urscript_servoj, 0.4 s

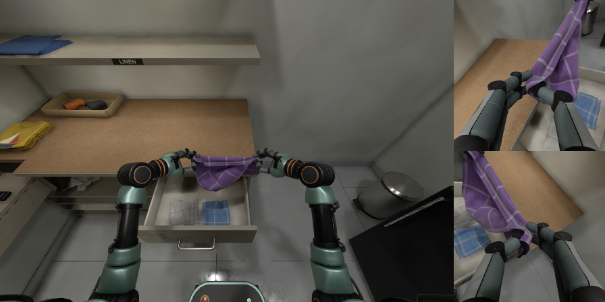R joints 2 3 119 37 -71 25, 553 -119 952, 66 55 -51, 75 -49 44, 0, tips 0 -5 146, 12 3 146, -12 6 148. L joints 2 4 119 38 -71 25, 553 122 951, 66 -55 -51, -75 -48 -45, 0, tips 0 3 145, 12 -3 148, -12 0 145. Torso joints 705. Base. Head 0 48. Camera 132 0 1465, 67 0 -74, 0 -100 0
servoj([0.0283, 0.0493, 2.0818, 0.6532, -1.2395, 0.4367]) # right
rq_move(255) # right
set_thumb([0.000, -0.005, 0.146]) # right
set_index([0.012, 0.003, 0.146]) # right
set_middle([-0.012, 0.006, 0.148]) # right
servoj([0.0301, 0.0706, 2.0766, 0.6718, -1.2357, 0.4321]) # left
rq_move(255) # left
set_thumb([0.000, 0.003, 0.145]) # left
set_index([0.012, -0.003, 0.148]) # left
set_middle([-0.012, 0.000, 0.145]) # left
set_torso([0.705])
set_base([0.000, 0.000, 0.0000])
set_head([-0.0006, 0.8373])

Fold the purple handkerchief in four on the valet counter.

servoj([0.0894, 0.0552, 2.1325, 0.6403, -1.3469, 0.4961]) # right
set_thumb([0.000, 0.022, 0.130]) # right
set_index([0.012, -0.017, 0.135]) # right
set_middle([-0.012, -0.017, 0.136]) # right
servoj([0.0888, 0.0723, 2.1308, 0.6493, -1.3419, 0.5016]) # left
set_thumb([0.000, -0.022, 0.129]) # left
set_index([0.012, 0.020, 0.134]) # left
set_middle([-0.012, 0.016, 0.136]) # left
